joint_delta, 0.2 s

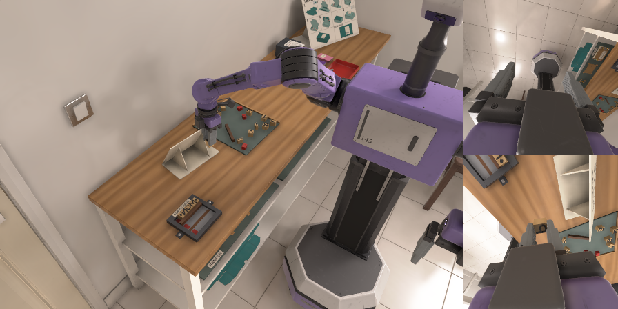R joints 132 -4 -64 115 73 -66 -54, 313 -545 203, -1 0 -100, -32 -95 0, 24. L joints 146 8 26 56 19 -117 55, 573 191 469, 0 0 -100, 0 -100 0, 94. Torso joints 780. Base. Camera 1018 36 1033, -58 -40 -71, -57 82 0

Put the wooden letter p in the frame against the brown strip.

R451477594446527535511495 L500500500499501499500500 B500500500
